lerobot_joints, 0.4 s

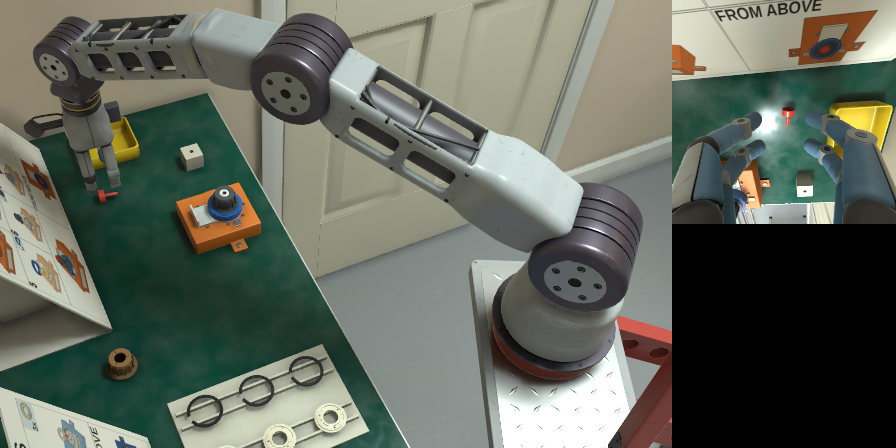R joints 23 65 47 0 68 44, 987 -296 81, -2 0 -100, 40 -92 -1, 47, tips 18 -32 147, 18 31 147, -18 31 147, -18 -31 146. Torso joints 400. Camera 659 692 1165, -5 -64 -77, -100 0 6
{"j1.pos": 22.8, "j2.pos": 65.4, "j3.pos": 47.2, "j4.pos": -0.4, "j5.pos": 68.2, "j6.pos": 44.0, "grip.pos": 37, "thumb_x.pos": 18.1, "thumb_y.pos": -31.8, "thumb_z.pos": 146.8, "index_x.pos": 18.4, "index_y.pos": 31.3, "index_z.pos": 147.1, "middle_x.pos": -18.4, "middle_y.pos": 31.4, "middle_z.pos": 147.0, "ring_x.pos": -18.4, "ring_y.pos": -30.8, "ring_z.pos": 146.2, "t1.pos": 399.6}

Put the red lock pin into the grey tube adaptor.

{"j1.pos": 22.5, "j2.pos": 72.3, "j3.pos": 37.9, "j4.pos": 0.2, "j5.pos": 70.2, "j6.pos": 48.5, "grip.pos": 37, "thumb_x.pos": 18.1, "thumb_y.pos": -31.6, "thumb_z.pos": 146.8, "index_x.pos": 18.4, "index_y.pos": 31.2, "index_z.pos": 147.2, "middle_x.pos": -18.4, "middle_y.pos": 31.3, "middle_z.pos": 147.1, "ring_x.pos": -18.4, "ring_y.pos": -30.5, "ring_z.pos": 145.9, "t1.pos": 399.7}
